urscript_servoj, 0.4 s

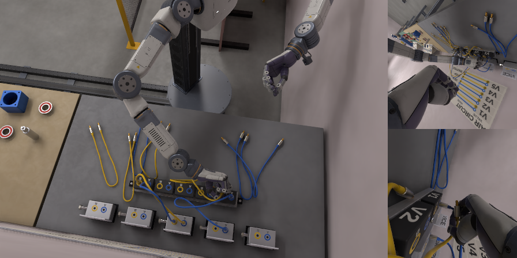R joints 43 80 -67 74 -153 -20 163, 623 -601 97, 82 -43 -37, 49 87 9, 0, tips 18 42 106, 19 51 108, 7 46 62, -10 44 55, -22 42 51. L joints 101 10 -99 86 -22 18 5, 539 -250 332, 54 -84 4, 72 48 50, 0, tips 14 -46 122, 22 -51 126, 4 -49 125, -13 -51 122, -28 -53 109. Torso joints 708. Base. Camera 658 -797 1184, -26 29 -92, 76 65 -1
servoj([0.7549, 1.3945, -1.1703, 1.2953, -2.6667, -0.3429, 2.8531]) # right
rq_move(255) # right
set_thumb([0.018, 0.042, 0.106]) # right
set_index([0.019, 0.051, 0.108]) # right
set_middle([0.007, 0.046, 0.062]) # right
set_ring([-0.010, 0.044, 0.055]) # right
set_little([-0.022, 0.042, 0.051]) # right
servoj([1.7714, 0.1709, -1.7317, 1.5083, -0.3881, 0.3100, 0.0851]) # left
rq_move(255) # left
set_thumb([0.014, -0.046, 0.122]) # left
set_index([0.022, -0.051, 0.126]) # left
set_middle([0.004, -0.049, 0.125]) # left
set_ring([-0.013, -0.051, 0.122]) # left
set_little([-0.028, -0.053, 0.109]) # left
set_torso([0.708])
set_base([0.000, 0.000, 0.0000])

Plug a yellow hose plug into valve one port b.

servoj([0.8082, 1.3848, -1.2255, 1.2489, -2.7645, -0.4171, 2.9420]) # right
set_thumb([0.020, 0.056, 0.096]) # right
set_index([0.022, 0.036, 0.097]) # right
set_middle([0.007, 0.045, 0.063]) # right
set_ring([-0.011, 0.044, 0.055]) # right
set_little([-0.021, 0.042, 0.051]) # right
rq_move(254) # left
set_thumb([0.019, -0.068, 0.111]) # left
set_index([0.019, -0.035, 0.119]) # left
set_middle([0.005, -0.044, 0.122]) # left
set_ring([-0.013, -0.052, 0.122]) # left
set_little([-0.027, -0.053, 0.109]) # left
set_base([0.000, 0.000, -0.0002])
